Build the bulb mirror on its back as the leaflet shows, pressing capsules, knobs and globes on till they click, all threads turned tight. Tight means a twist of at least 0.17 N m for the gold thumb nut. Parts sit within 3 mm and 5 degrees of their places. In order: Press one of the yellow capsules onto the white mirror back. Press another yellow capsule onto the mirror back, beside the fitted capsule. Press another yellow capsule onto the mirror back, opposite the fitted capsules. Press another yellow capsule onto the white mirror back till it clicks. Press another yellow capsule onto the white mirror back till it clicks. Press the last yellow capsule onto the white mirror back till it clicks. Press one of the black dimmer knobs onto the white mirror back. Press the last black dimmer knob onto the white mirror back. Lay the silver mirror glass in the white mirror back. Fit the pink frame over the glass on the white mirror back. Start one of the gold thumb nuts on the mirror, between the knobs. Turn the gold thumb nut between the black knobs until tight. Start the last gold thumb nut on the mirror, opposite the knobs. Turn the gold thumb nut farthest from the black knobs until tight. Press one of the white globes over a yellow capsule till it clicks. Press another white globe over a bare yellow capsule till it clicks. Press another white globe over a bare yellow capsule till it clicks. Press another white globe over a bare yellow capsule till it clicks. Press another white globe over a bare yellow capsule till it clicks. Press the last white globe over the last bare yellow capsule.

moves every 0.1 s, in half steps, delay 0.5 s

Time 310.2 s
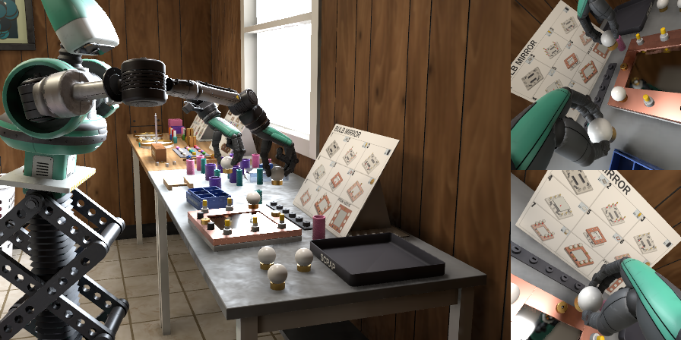C511 R515573623500600500595500530031t515523624i524570625m507568624r490543556l478542551e440508550 L478573671500600501408500538032t516478624i524432625m506431625r490458556l478458551e409519753

B501483500
B500491500
hold
hold
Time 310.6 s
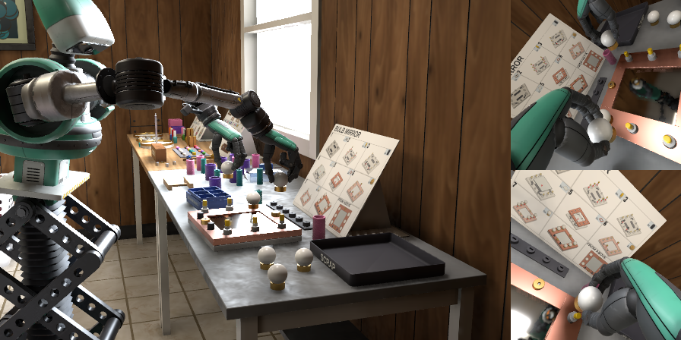C511 R516573606500600501595500531031t515523624i524570625m507568624r490543556l478542551e441508533 L479573654500600501408500538032t516478624i524432625m506431625r490458556l478458551e410519736

hold
hold
hold
hold
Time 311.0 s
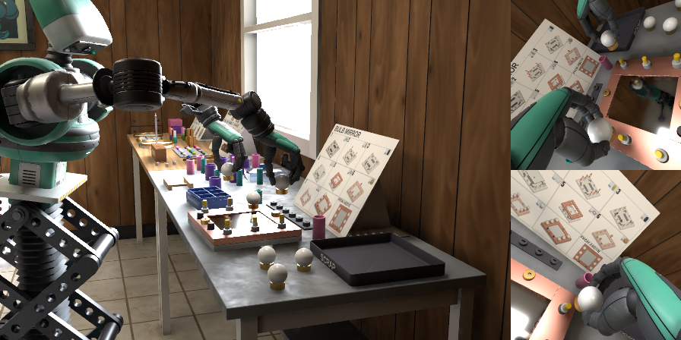C511 R516573602500600501595500531031t515523624i524570625m507568624r490543556l478542551e441508529 L479573650500600501408500538032t516478624i524432625m506431625r490458556l478458551e410519731

hold
hold
L500524500
L502550499
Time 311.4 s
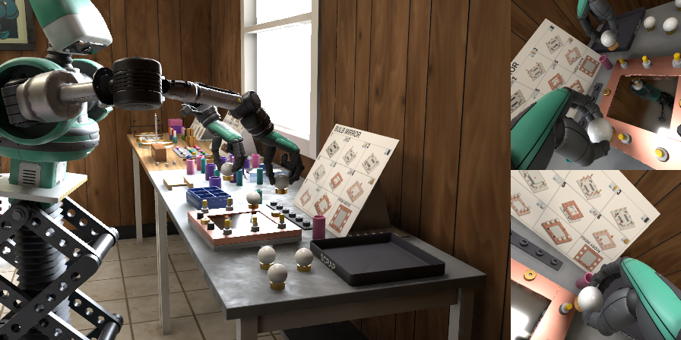C511 R516573602500600500595500531031t515523624i524570625m507568624r490543556l478542551e441508529 L479573650500600501408500538032t516478624i524432625m506431625r490458556l478458551e410519731

L502560499
Rm499490497 L502550499498500500500
L500530500
hold
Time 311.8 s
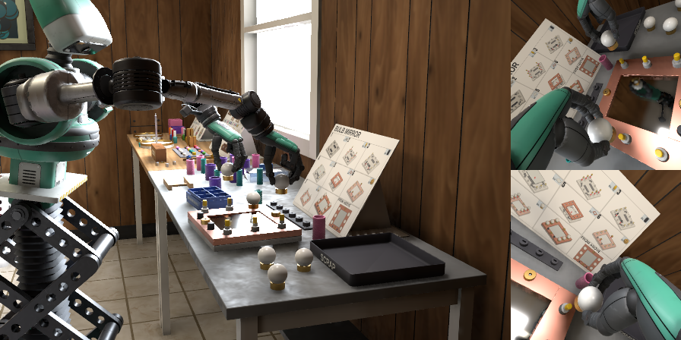C511 R516573602500600500595500531031t515523624i524570625m507568624r490543556l478542551e441508529 L479575650500600501408500538032t516478624i524432625m506431625r490458556l478458551e410519731

L498500500
hold
L500502500
L500512498t501472492i499513497m499515494r500499500
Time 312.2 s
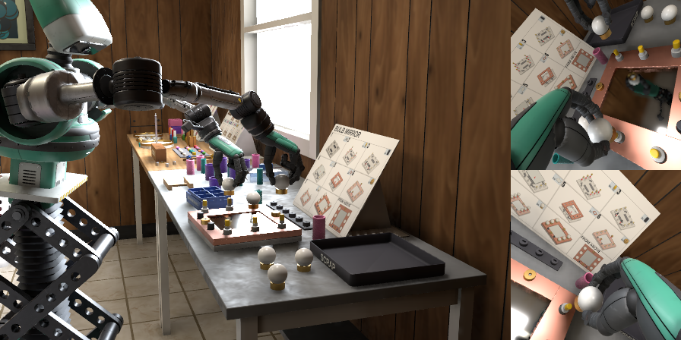C511 R516573602500600500595500531031t515523624i524570625m506568625r490543556l478542551e441508529 L480585650500600500408500538032t516478624i524432625m506431625r490458556l478458551e411523731

L500526498
L500532498
L500532500
L500530500
